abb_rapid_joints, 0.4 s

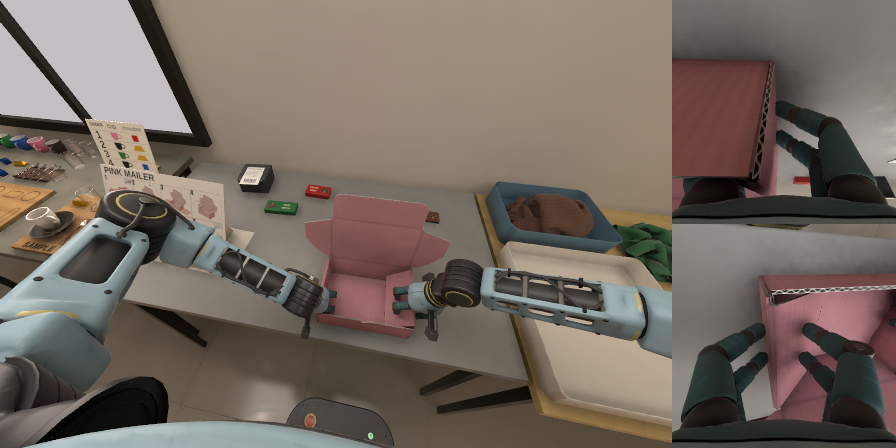R joints 78 49 -113 114 63 -50 -17, 407 -125 871, 14 24 -96, -5 97 23, 36, tips 19 -26 131, 19 27 131, -19 25 131, -19 -26 131. L joints 77 33 -125 114 34 -62 17, 401 121 825, 38 1 -92, -3 100 0, 3, tips 19 -4 125, 19 -23 130, -19 -23 130, -19 -4 126. Torso joints 785. Base. Camera 130 14 1483, 65 12 -75, 19 -98 0
T_ROB_R: MoveAbsJ [78.0,49.2,-112.7,114.3,63.2,-49.6,-17.5], vmax, fine, tool0;
T_ROB_R: g_MoveTo 36.3;
T_ROB_R: Set_thumb [18.6,-25.8,131.2];
T_ROB_R: Set_index [18.6,26.7,130.9];
T_ROB_R: Set_middle [-18.6,25.0,130.9];
T_ROB_R: Set_ring [-18.6,-26.0,131.1];
T_ROB_L: MoveAbsJ [77.4,33.4,-125.5,113.5,33.6,-61.9,17.3], vmax, fine, tool0;
T_ROB_L: g_MoveTo 3.1;
T_ROB_L: Set_thumb [18.8,-3.5,125.2];
T_ROB_L: Set_index [18.6,-22.8,129.5];
T_ROB_L: Set_middle [-18.6,-23.2,129.6];
T_ROB_L: Set_ring [-18.6,-4.4,125.8];
Set_torso [785.2];
Set_base [0.0,0.0,0.0];

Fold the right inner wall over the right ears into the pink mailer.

T_ROB_R: MoveAbsJ [71.9,39.9,-117.4,114.5,33.4,-61.8,6.8], vmax, fine, tool0;
T_ROB_R: g_MoveTo 17.3;
T_ROB_R: Set_thumb [18.6,-16.9,129.0];
T_ROB_R: Set_index [18.6,14.9,128.4];
T_ROB_R: Set_middle [-18.6,14.6,128.2];
T_ROB_R: Set_ring [-18.6,-14.4,128.2];
T_ROB_L: MoveAbsJ [77.4,33.2,-125.4,113.4,33.7,-62.1,17.2], vmax, fine, tool0;
T_ROB_L: g_MoveTo 0.0;
T_ROB_L: Set_thumb [18.8,-14.6,118.2];
T_ROB_L: Set_index [18.6,6.7,115.0];
T_ROB_L: Set_middle [-18.6,12.6,109.7];
T_ROB_L: Set_ring [-18.6,-31.6,100.7];
Set_base [0.1,0.0,0.0];
